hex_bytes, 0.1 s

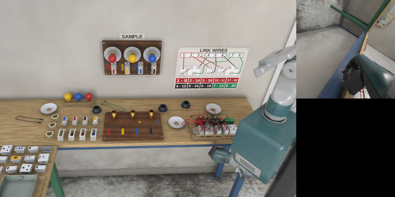R 411 1118 962, -8 21 97, -98 16 -12, 0, tips 18 39 106, 19 53 108, 7 44 64, -10 41 57, -21 41 52. Base. Camera 1916, 2 63 78, 100 -3 0

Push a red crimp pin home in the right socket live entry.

7EE7F57C7800800800FFD8008008008008008008008037F17F480A7F7800800800800800800
